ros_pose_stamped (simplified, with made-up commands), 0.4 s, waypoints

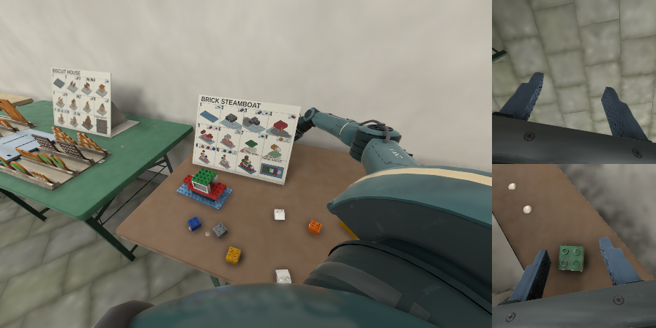R 596 -599 817, 64 14 -76, 21 -98 -1, 61. L 344 318 895, 0 -1 -100, -89 45 -1, 72. Base. Head -34 40. Camera 99 -48 1257, 63 -43 -64, -56 -83 0
right_pose: {position: {x: 0.5959, y: -0.5986, z: 0.8170}, orientation: {x: -0.932, y: -0.100, z: -0.345, w: 0.040}}
right_gripper: {position: 0.0608}
left_pose: {position: {x: 0.3440, y: 0.3182, z: 0.8955}, orientation: {x: 0.526, y: -0.851, z: 0.004, w: 0.000}}
left_gripper: {position: 0.0720}
base: {forward: 0.0000, left: 0.0000, turn_left: 0.000}
head: {pan: -0.599, tilt: 0.699}

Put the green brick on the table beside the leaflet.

right_pose: {position: {x: 0.5937, y: -0.5926, z: 0.7890}, orientation: {x: -0.933, y: -0.100, z: -0.344, w: 0.040}}
left_pose: {position: {x: 0.3441, y: 0.3182, z: 0.8952}, orientation: {x: 0.526, y: -0.851, z: 0.004, w: 0.000}}
